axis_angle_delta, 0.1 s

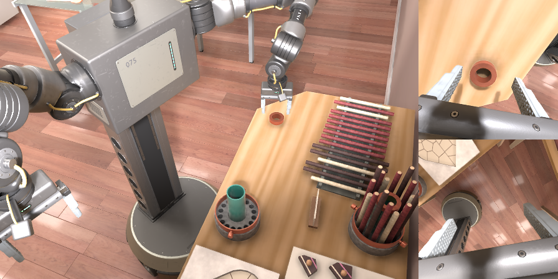R 420 -479 1249, 0 0 -100, 0 -100 0, 110. L 315 372 883, 0 0 -100, -82 -58 0, 82. Base. Camera 901 -459 1813, -53 44 -73, 71 70 -10

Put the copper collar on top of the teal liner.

right position: 0.0 -0.1 0.0
left position: -0.9 2.3 -1.0; rotation: 0.96 0.04 0.28 0.2
base: 0.0 0.0 0.0
